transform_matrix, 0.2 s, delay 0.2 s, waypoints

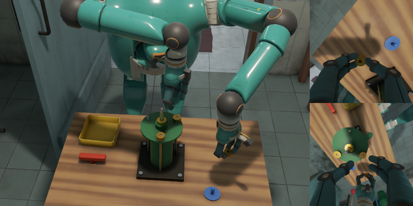R 486 52 274, -4 2 -100, -86 50 5, 34, tips 0 -26 145, 12 25 146, -12 25 146. L 552 222 108, -11 12 -99, 65 -74 -16, 15, tips 0 16 144, 12 -16 146, -12 -16 146. Base. Camera 1347 -26 1049, -74 1 -67, 3 100 -1
right matrix: -0.503 -0.863 -0.044 0.486 -0.864 0.503 0.020 0.052 0.005 0.048 -0.999 0.274; gripper: 0.034; thumb: 0.000 -0.026 0.145; index: 0.012 0.025 0.146; middle: -0.012 0.025 0.146
left matrix: 0.750 0.652 -0.112 0.552 0.662 -0.741 0.116 0.222 -0.008 -0.161 -0.987 0.108; gripper: 0.015; thumb: 0.000 0.016 0.144; index: 0.012 -0.016 0.146; middle: -0.012 -0.016 0.146
base: 0.000 0.000 0.000

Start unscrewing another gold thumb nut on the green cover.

right matrix: -0.503 -0.863 -0.042 0.486 -0.865 0.502 0.026 0.057 -0.001 0.049 -0.999 0.211
left matrix: 0.709 0.696 -0.115 0.560 0.706 -0.699 0.118 0.246 0.002 -0.165 -0.986 0.037; gripper: 0.000; thumb: 0.000 -0.010 0.131; index: 0.012 0.005 0.136; middle: -0.012 0.006 0.136
